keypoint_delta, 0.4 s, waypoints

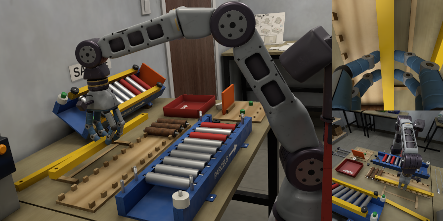R -212 354 911, 0 100 -1, -89 0 47, 15, tips 18 -16 146, 18 15 146, -18 16 145, -18 -16 145. Camera 434, -3 30 95, 99 10 0

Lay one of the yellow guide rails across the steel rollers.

R639459457488501506514501492t500525487i500465479m500464479r500536479
